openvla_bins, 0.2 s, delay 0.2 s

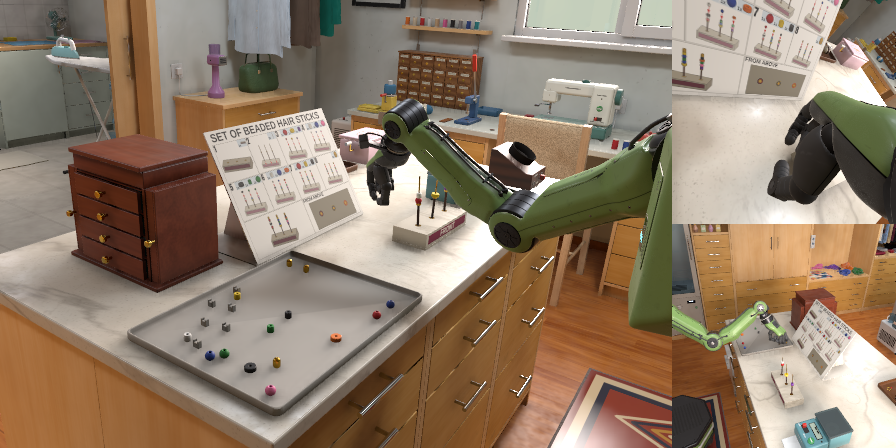R 91 -43 1296, 0 95 32, -24 -31 92, 13, tips 18 27 106, 18 67 108, 6 44 74, -10 40 66. Base. Camera 551, 4 -93 -36

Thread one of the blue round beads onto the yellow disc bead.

104 149 107 126 106 125 33 128 128 128 128 128 128 128 128 128 128 128 128 128 128 128
